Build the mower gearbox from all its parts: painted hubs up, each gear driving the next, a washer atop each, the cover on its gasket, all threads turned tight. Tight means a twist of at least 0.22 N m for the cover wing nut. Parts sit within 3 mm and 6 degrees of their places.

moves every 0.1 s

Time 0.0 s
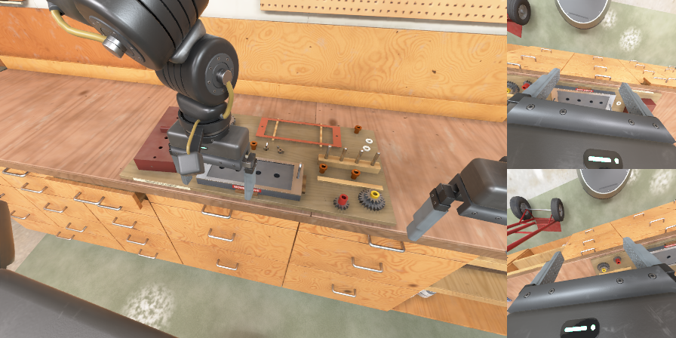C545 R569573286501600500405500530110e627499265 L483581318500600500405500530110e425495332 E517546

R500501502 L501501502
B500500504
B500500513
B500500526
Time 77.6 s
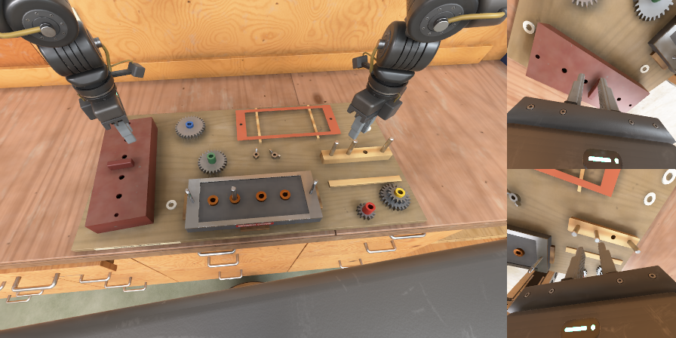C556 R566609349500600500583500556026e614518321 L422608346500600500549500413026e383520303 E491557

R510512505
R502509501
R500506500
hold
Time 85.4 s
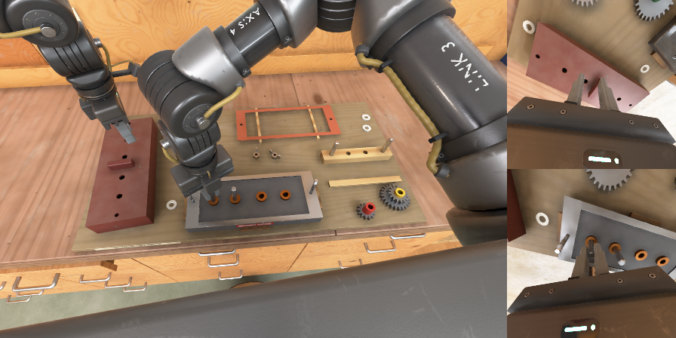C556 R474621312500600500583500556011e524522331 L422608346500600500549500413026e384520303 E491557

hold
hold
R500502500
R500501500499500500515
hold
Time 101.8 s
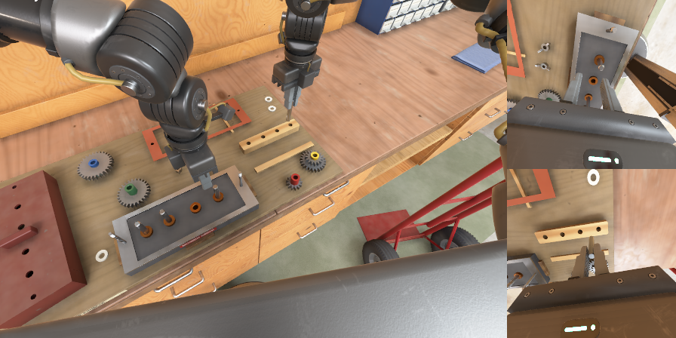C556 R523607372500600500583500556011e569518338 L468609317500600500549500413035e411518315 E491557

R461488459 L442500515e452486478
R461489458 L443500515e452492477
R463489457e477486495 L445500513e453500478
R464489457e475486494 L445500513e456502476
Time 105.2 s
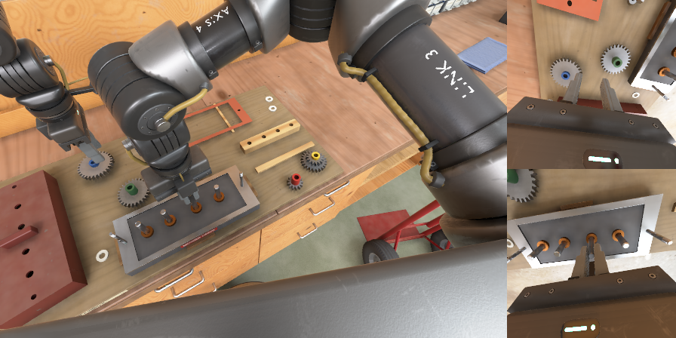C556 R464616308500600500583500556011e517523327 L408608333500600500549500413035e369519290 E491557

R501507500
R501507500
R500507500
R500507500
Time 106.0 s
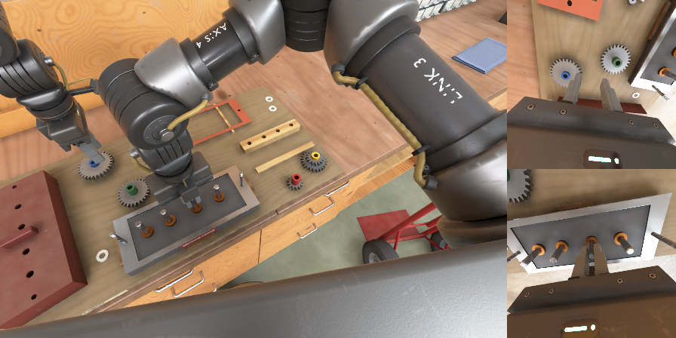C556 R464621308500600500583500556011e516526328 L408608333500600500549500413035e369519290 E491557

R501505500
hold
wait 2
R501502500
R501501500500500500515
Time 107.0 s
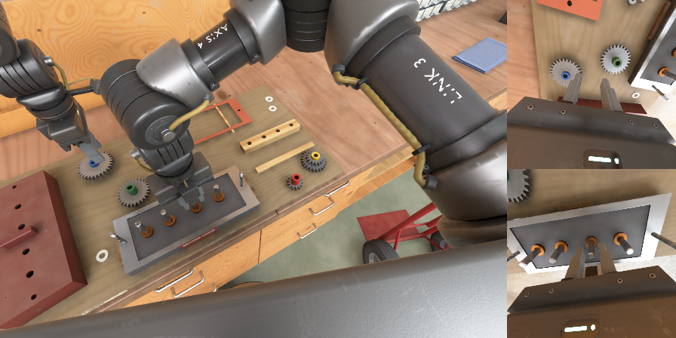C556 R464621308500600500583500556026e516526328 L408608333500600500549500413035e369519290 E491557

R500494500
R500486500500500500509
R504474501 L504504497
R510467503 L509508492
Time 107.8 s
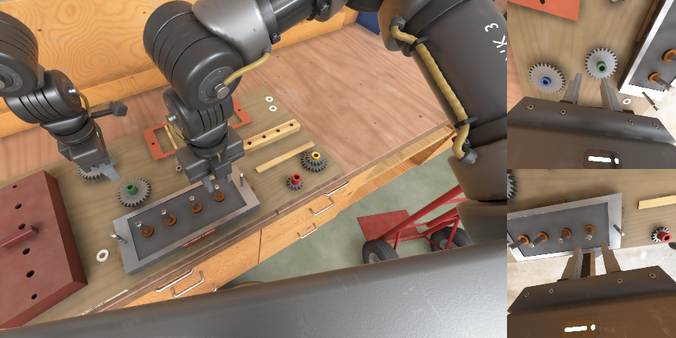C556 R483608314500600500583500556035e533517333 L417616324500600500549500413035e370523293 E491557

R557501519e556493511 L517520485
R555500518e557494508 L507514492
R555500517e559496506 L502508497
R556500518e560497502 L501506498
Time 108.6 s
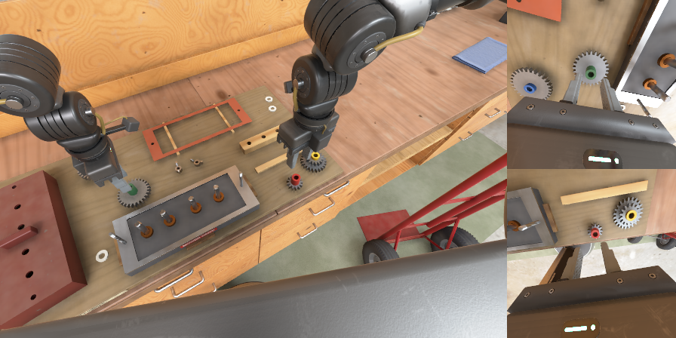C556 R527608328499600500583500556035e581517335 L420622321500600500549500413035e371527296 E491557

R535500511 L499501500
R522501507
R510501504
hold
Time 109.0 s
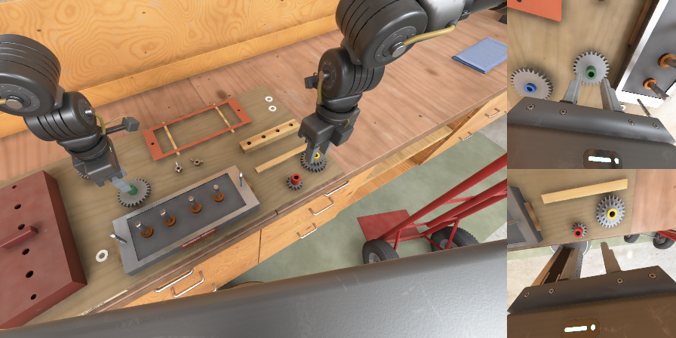C556 R536608331500600500583500556035e593518332 L420622321500600500549500413035e371527296 E491557

R500501500
hold
hold
L500506500
L500512500
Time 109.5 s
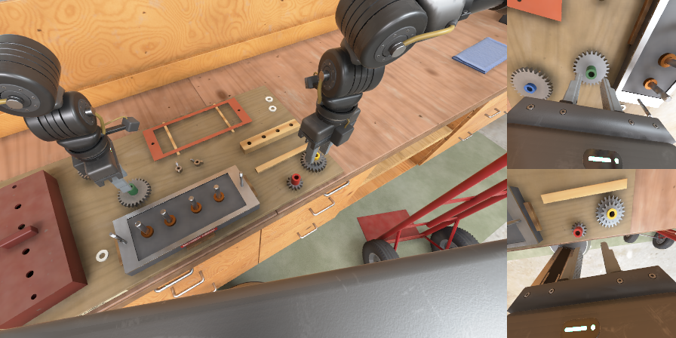C556 R536608331500600500583500556035e593518332 L420622321500600500549500413035e372527297 E491557

L500518500
L500521500e503509505
L500520500
L500515500
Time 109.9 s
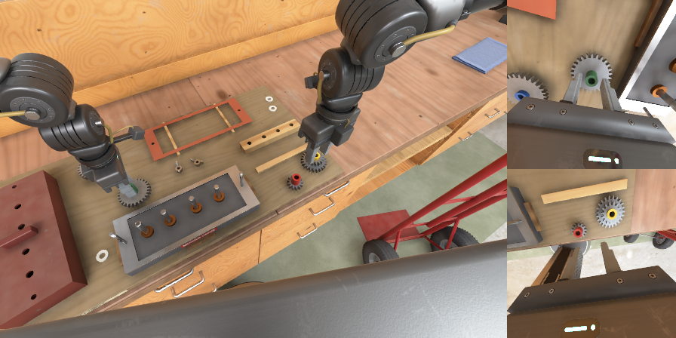C556 R536608331500600500583500556035e593518332 L420629321500600500549500413035e373531298 E491557

L500509500
hold
hold
L500501500500500500465
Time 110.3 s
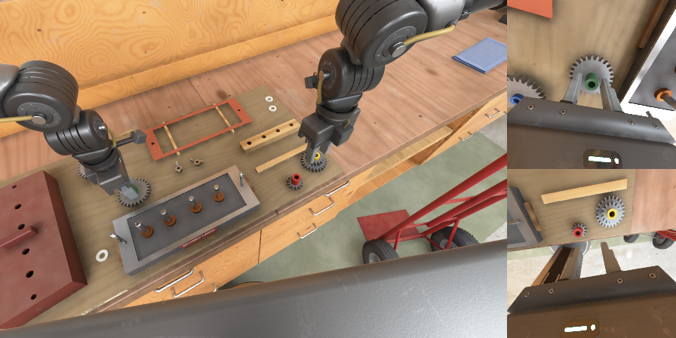C556 R536608331500600500583500556035e593518332 L420632321500600500549500413035e373533299 E491557

hold
hold
hold
hold
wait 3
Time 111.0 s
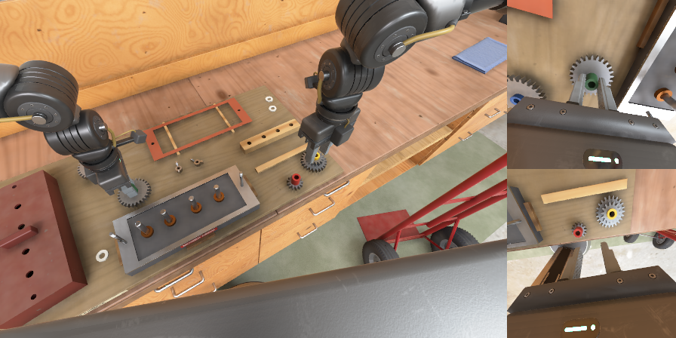C556 R536608331500600500583500556035e593518332 L420632321500600500549500413023e373533299 E491557

L500494500
L502486499
L509474499
L519464497
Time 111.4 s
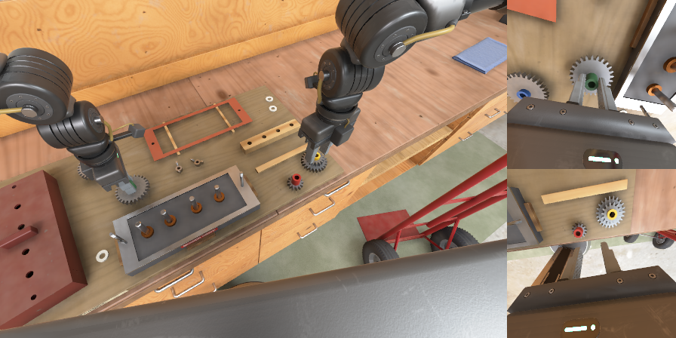C556 R536608330500600500583500556035e593518332 L423625321500600500549500413023e373530298 E491557

L532462496
L543465495
L549473495e540474517
L553477495e544475518
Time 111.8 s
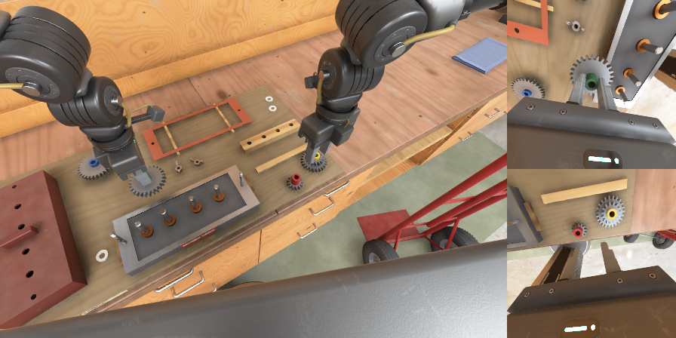C556 R536608331500600500583500556035e593518332 L439612319500600500549500413023e384519303 E491557

L554482494e546479517
L555485494e548483516
L555487494e550486514
L555489494e551488512
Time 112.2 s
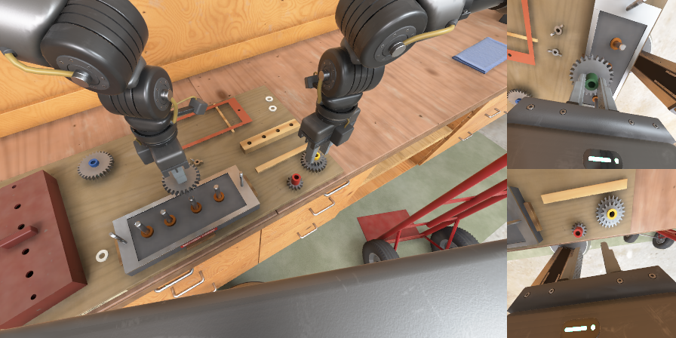C556 R536608331500600500583500556035e593518332 L461606317500600500549500413023e404513310 E491557

L552495494e548493511
L545501494e543498509
R500501500 L529507497e528501506
L513509499e514504504
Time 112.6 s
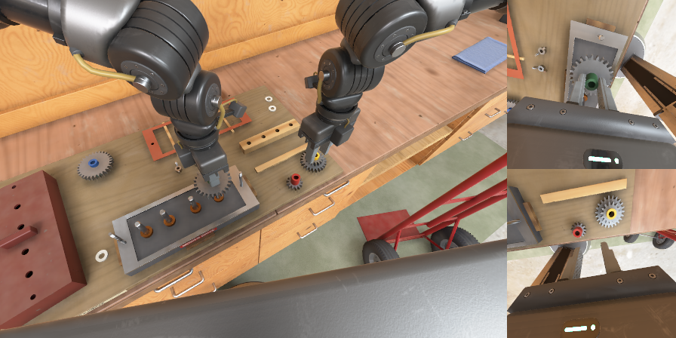C556 R536608331500600500583500556035e592518332 L477607315500600500549500413023e420512314 E491557

L502508500
L500505499
hold
hold
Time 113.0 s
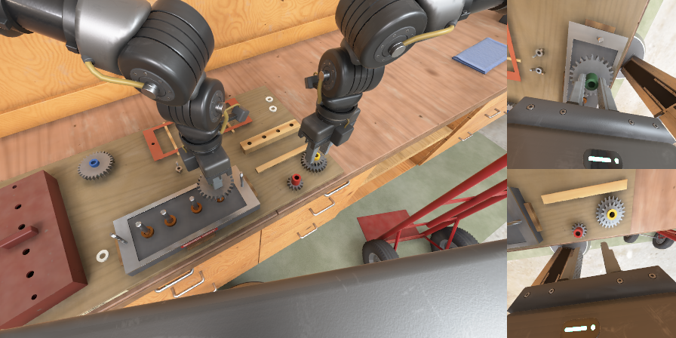C556 R536608331500600500583500556035e593518332 L478609315500600500549500413023e422514315 E491557

hold
hold
hold
L499500500
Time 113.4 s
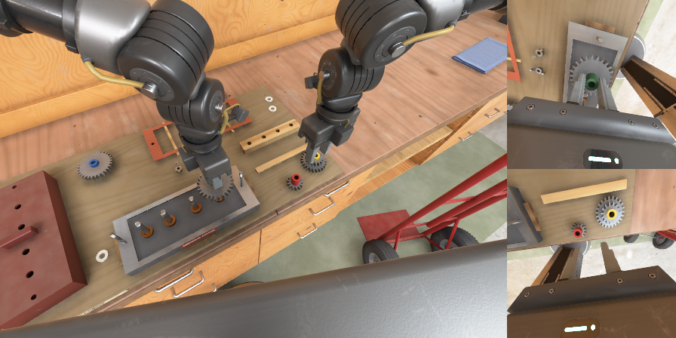C556 R536608331500600500583500556035e593518332 L477609315500600500549500413023e422514315 E491557

hold
hold
L500501499
L499502499
L499503499
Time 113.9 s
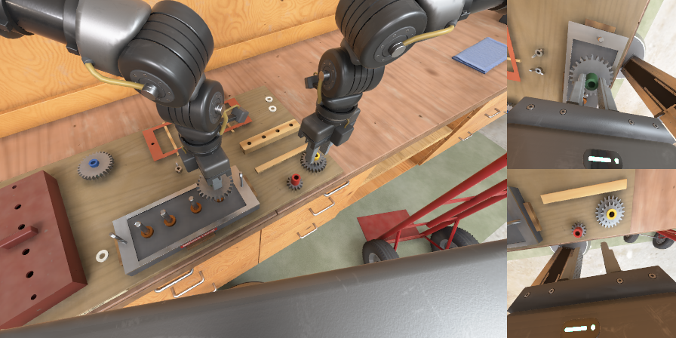C556 R536608331500600500583500556035e593518332 L477609315500600500549500413023e422515315 E491557

L499504500
L500505500
L500505500
L500505499
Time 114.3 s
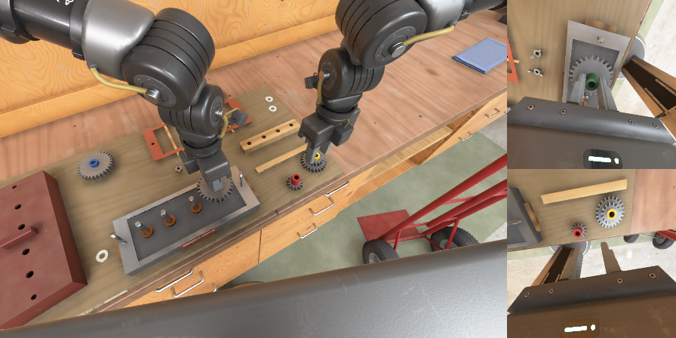C556 R536608331500600500583500556035e593518332 L477611315500600500549500413023e422516316 E491557

L500505499
L500505499
L500505500
L500506500
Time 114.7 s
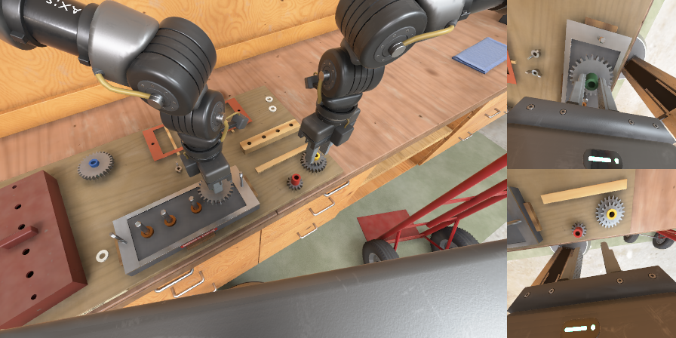C556 R536608331500600500583500556035e593518332 L477614315500600500549500413023e422518317 E491557

L500506500
L500505500
L500505500
L500505499
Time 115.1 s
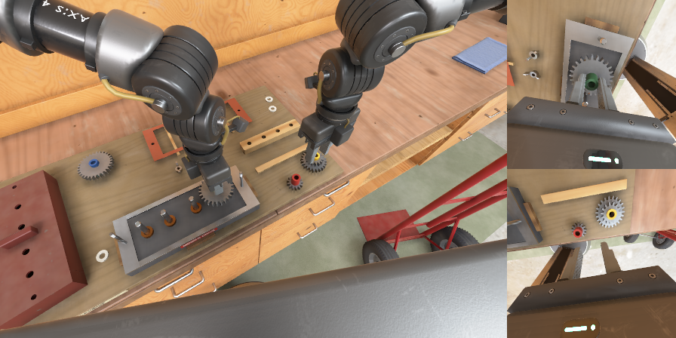C556 R536608331500600500583500556035e593518332 L477616315500600500549500413023e423520317 E491557

L500506499
L500505499
L500505500
L500505500
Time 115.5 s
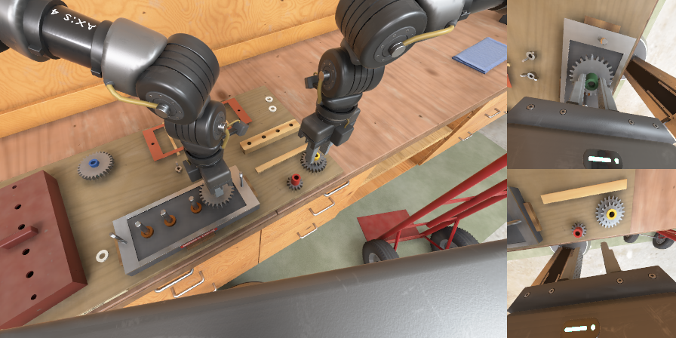C556 R536608331500600500583500556035e593518332 L477618315500600500549500413023e423522318 E491557

L500506500
L500506499
L500505499
L500505500
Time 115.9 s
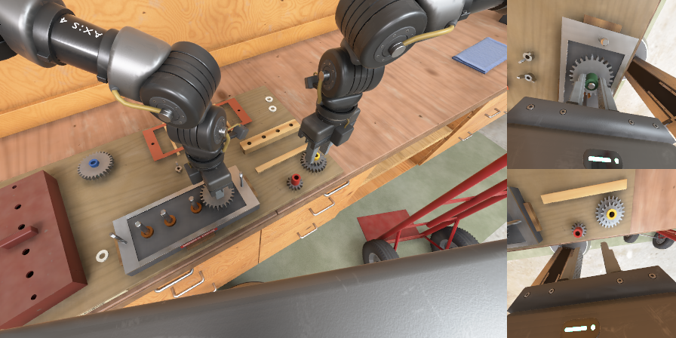C556 R536608331500600500583500556035e593518332 L477621315500600500549500413023e423524319 E491557

L500505500
L500505500
L500505499
L500506499
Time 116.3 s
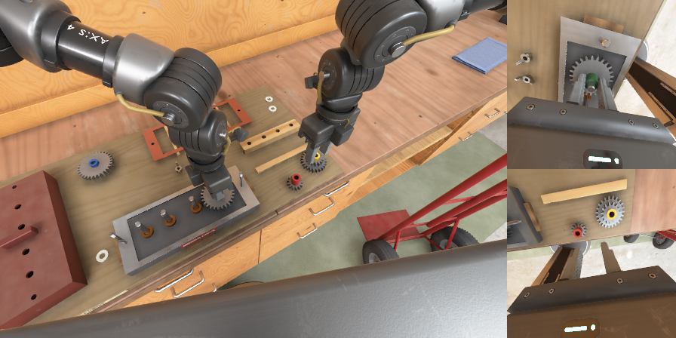C556 R536608331500600500583500556035e593518332 L477623315500600500549500413023e423526319 E491557

L500505499
L500500500
hold
hold
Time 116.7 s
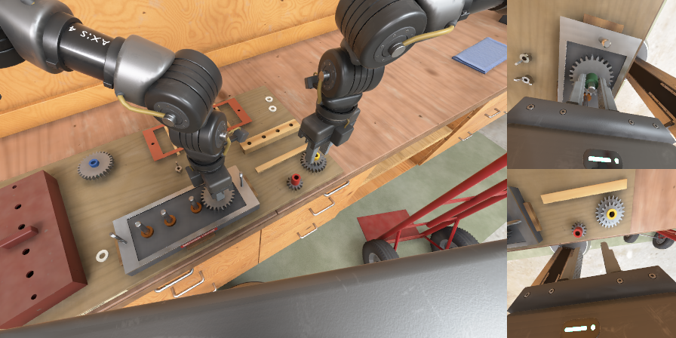C556 R536608331500600500583500556035e593518332 L477623315500600500549500413023e423526319 E491557

hold
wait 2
L500501499500500500512
hold
hold
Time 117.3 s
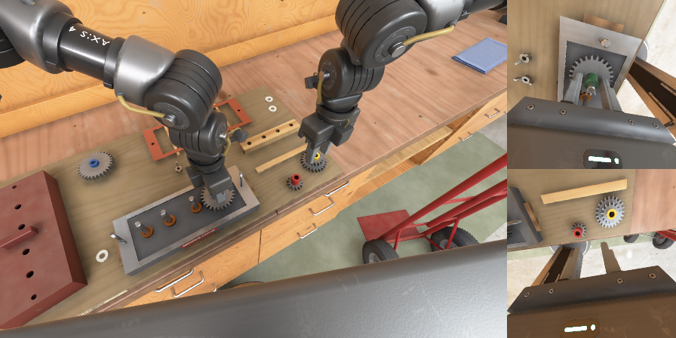C556 R536608331500600500583500556035e593518332 L477623315500600500549500413035e424526319 E491557

L500501500
hold
R497503499 L500496500
R494507498 L500490500
R488513496 L499479500
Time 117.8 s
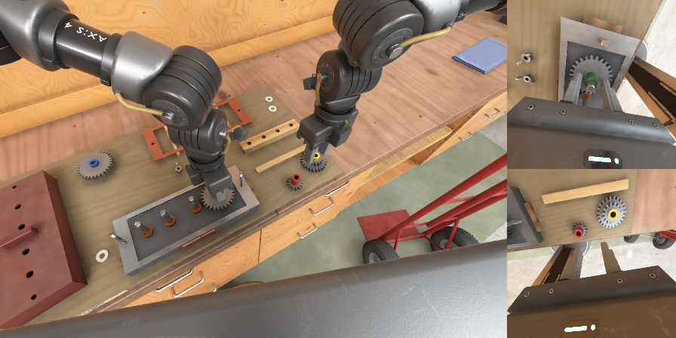C556 R535609330500600500583500556035e591519333 L477621315500600500549500413035e423524319 E491557

R483519495 L498471502500501500500
R481524495 L490475515500503500500
R484527495 L479487531500506500500
R489523497 L472495543500507500500
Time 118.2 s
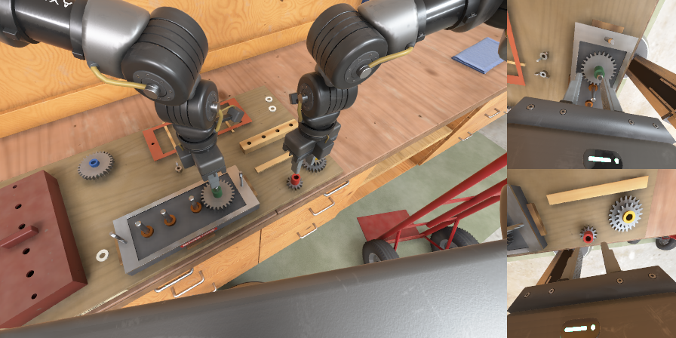C556 R528617329500600500583500556035e583525338 L473612321500600500546500411035e418518316 E491557

R495515500 L470497547500508500500
R499508500 L470497547500508500500e484495494
R500505499 L470497546500508500500e489495495
R500503499 L471497545501508500500
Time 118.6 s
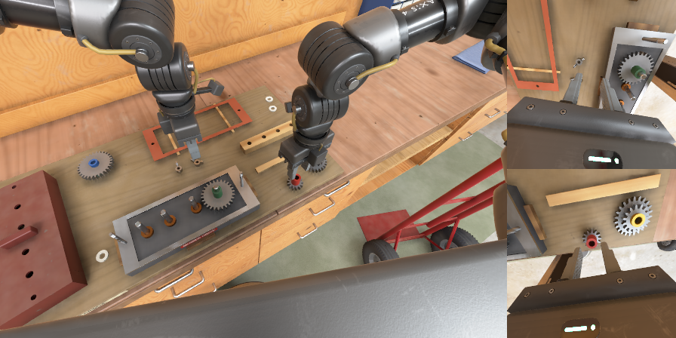C556 R527621328500600500583500556035e581528339 L461610340500600499535499407035e411517314 E491557

L470497545501508500500
L470498546500508500500
L470498546500509500500
L473498543501508501500
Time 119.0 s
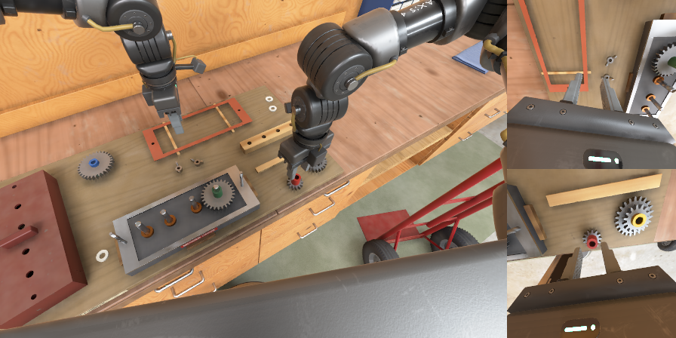C556 R527622328500600500583500556035e581529339 L449609358501600499525499403035e411518314 E491557

L476497538501507501500
L482498529501506500500
L488499520501504500500
L494501510
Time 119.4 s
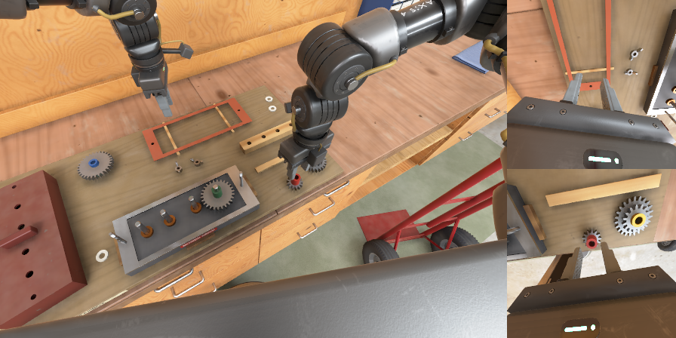C556 R527622328500600500583500556035e581529339 L441608371500600500517500401035e415519316 E491557

hold
hold
hold
hold
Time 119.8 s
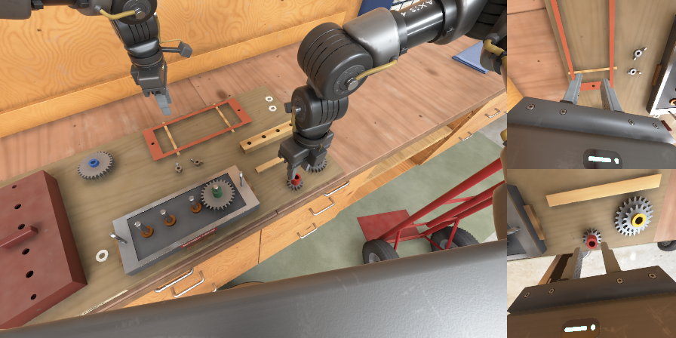C556 R527622328500600500583500556035e581529339 L441608372500600500516500401035e416520316 E491557

R500506500
R501511499
R501518499
R501521499
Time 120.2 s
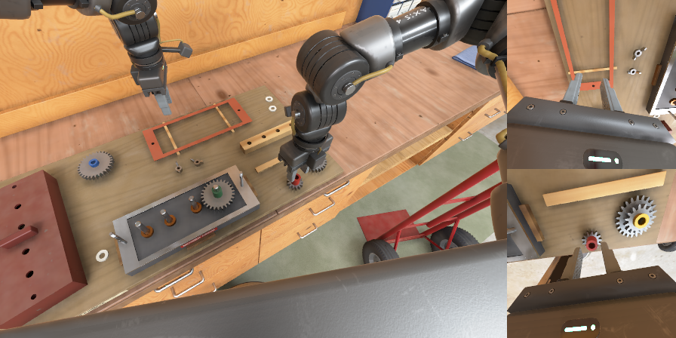C556 R527625328500600500583500556035e581532340 L441608372500600500516500401035e416520316 E491557

R501520500
R500515500
R500509500
Re499497500
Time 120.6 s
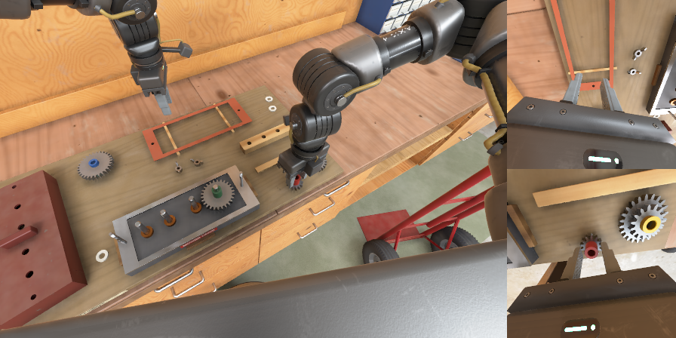C556 R527631328500600500583500556035e580537340 L441608372500600500516500401035e416520316 E491557

hold
R500500500500500500465
hold
hold
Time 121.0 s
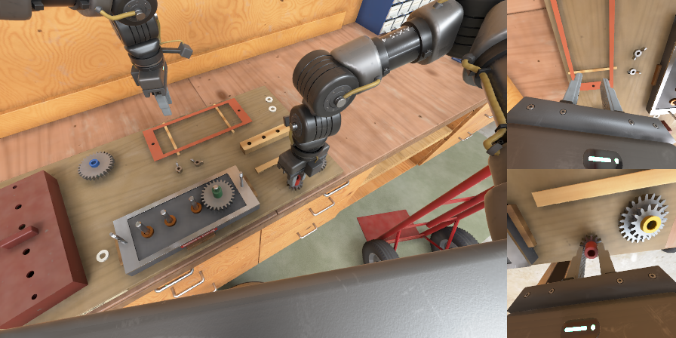C556 R527632328500600500583500556022e580536341 L441608372500600500516500401035e416520316 E491557

hold
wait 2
R500496499
R500490499
R500479500
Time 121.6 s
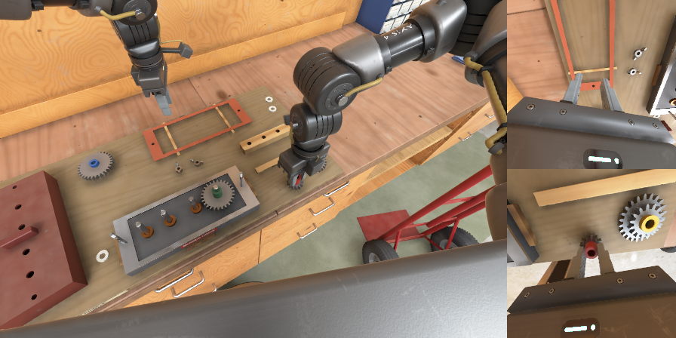C556 R527630328500600500583500556022e580535340 L441608372500600500516500401035e416520316 E491557

R500470500
R500461500
R500456500
R499457500e506462486
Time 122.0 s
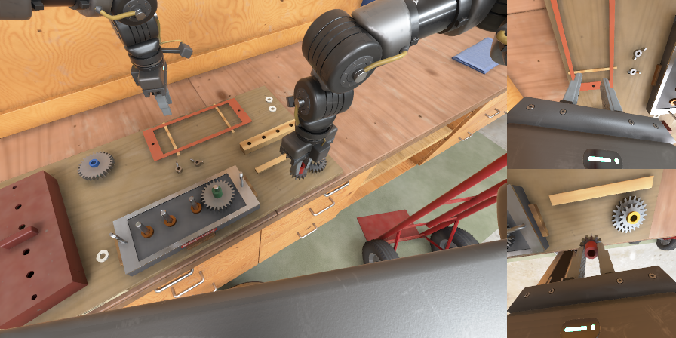C556 R527615328500600500583500556022e583524337 L441608372500600500516500401035e416520316 E491557

R500464499e505467487
R500474499
R500484500
R500493500
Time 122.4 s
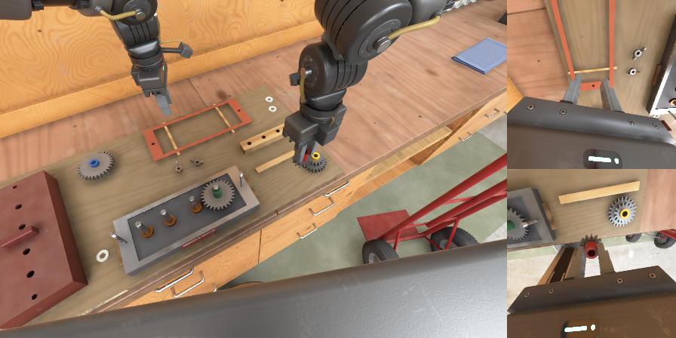C556 R527603328500600500583500556022e584514333 L441608372500600500516500401035e416520317 E491557

hold
hold
hold
B500500504
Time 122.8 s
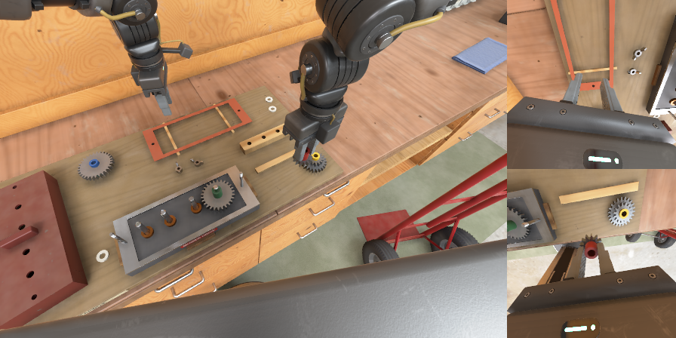C556 R527603328500600500583500556022e584514333 L441608372500600500516500401035e416520316 E491557

B500500516
B500500533
R497501500 L497501499 B500500549
L495501499 B500500560
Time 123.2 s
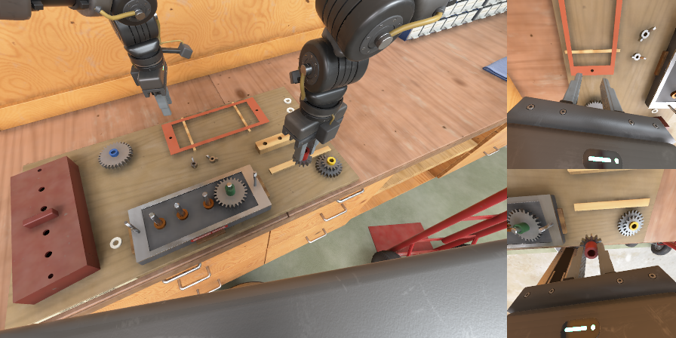C556 R527603328500600500583500556022e586514331 L440608371500600500516500401035e417520318 E491557

B500500566
L498501499 B500500566
B500500561
B500500551
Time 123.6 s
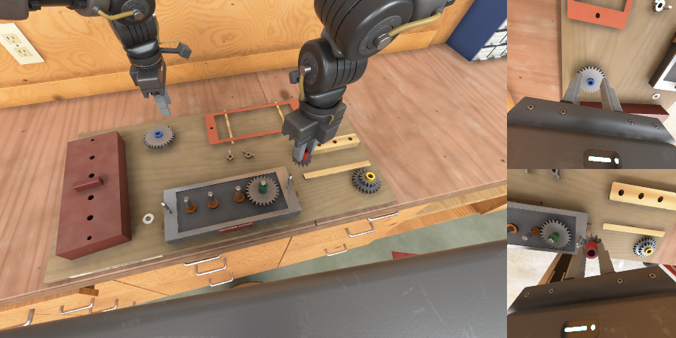C556 R527603328500600500583500556022e587514332 L440608371500600500516500401035e418520318 E491557

L502500500 B500500539
B500500522
R502500500 L502501500
L504501500
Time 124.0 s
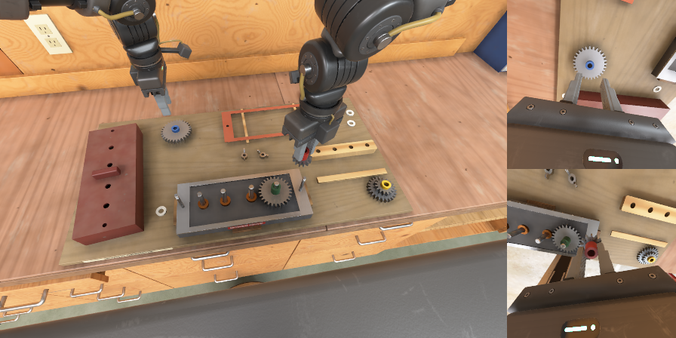C556 R527603328500600500583500556022e585514333 L441608371500600500516500401035e416520316 E491557

hold
L501500500
hold
hold
